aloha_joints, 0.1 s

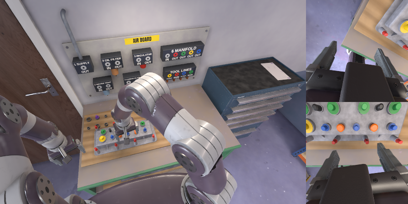R joints -34 30 29 93 -6 24 28, 407 33 152, 9 1 -100, 20 -98 1, 94. L joints 21 10 42 106 0 22 0, 347 298 167, 0 0 -100, 35 -93 0, 94. Torso joints 782. Base. Camera 17 -16 854, 63 -15 -76, -23 -97 0
[0.363, 0.177, 0.738, 1.850, -0.002, 0.379, 0.002, 0.99, -0.592, 0.516, 0.505, 1.623, -0.113, 0.417, 0.497, 1.00, 0.782, 0.000, 0.000, 0.000]

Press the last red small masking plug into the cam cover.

[0.363, 0.176, 0.738, 1.851, -0.003, 0.378, 0.003, 0.99, -0.469, 0.441, 0.521, 1.710, -0.085, 0.415, 0.383, 1.00, 0.782, 0.000, 0.000, 0.000]
